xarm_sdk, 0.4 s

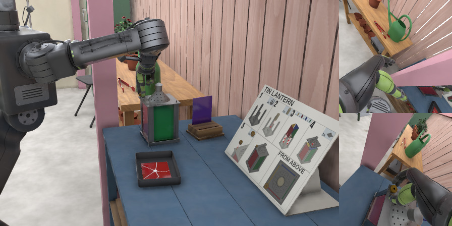R 488 -87 990, 0 0 -100, 49 87 0, 32, tips 15 23 125, 24 70 125, 6 70 126, -10 40 65, -22 40 58. L 328 324 1132, 31 -83 -46, -79 -49 37, 96, tips 15 12 123, 21 -106 124, 4 -106 125, -13 -107 122, -28 -104 102. Base. Camera -386 -1243 1427, 62 70 -34, 75 -66 0
right.set_servo_cartesian([488.1, -87.4, 990.4, -180.0, 0.2, 150.7])
right.set_gripper_position(282)
right.move_thumb(15.2, 23.2, 124.7)
right.move_index(23.8, 70.1, 125.4)
right.move_middle(6.4, 69.9, 125.5)
right.move_ring(-10.2, 40.3, 64.9)
right.move_little(-21.8, 39.5, 58.4)
left.set_servo_cartesian([327.8, 323.8, 1132.0, 141.8, -53.8, -25.4])
left.set_gripper_position(850)
left.move_thumb(15.0, 12.0, 123.1)
left.move_index(21.1, -105.6, 124.2)
left.move_middle(4.0, -106.2, 125.3)
left.move_ring(-12.6, -106.9, 121.5)
left.move_little(-28.2, -104.4, 102.2)
base.move(0.0, 0.0, 0.0)

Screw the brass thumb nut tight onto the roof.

right.set_servo_cartesian([488.7, -87.1, 989.4, -179.7, 0.2, 187.0])
right.move_thumb(15.1, 23.1, 124.7)
right.move_index(23.8, 69.7, 125.5)
right.move_middle(6.4, 70.0, 125.6)
right.move_ring(-10.3, 40.3, 65.6)
right.move_little(-21.7, 39.6, 59.3)
left.set_servo_cartesian([327.9, 324.3, 1131.7, 141.8, -53.9, -25.5])
